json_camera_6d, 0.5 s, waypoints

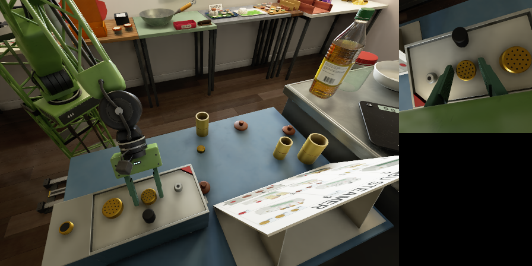R -134 175 486, 20 95 23, -94 25 -23, 53. Base. Camera 1508, -1 -69 -72
{"arm": {"position": [-0.134, 0.175, 0.486], "rotation": [0.273, 0.170, -0.947, -0.942, 0.249, -0.226], "gripper": 0.053}, "base": [0.000, 0.000, 0.000]}

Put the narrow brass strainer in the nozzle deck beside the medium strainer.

{"arm": {"position": [-0.135, 0.143, 0.474], "rotation": [0.303, 0.177, -0.936, -0.930, 0.271, -0.250], "gripper": 0.053}, "base": [0.000, 0.000, 0.000]}
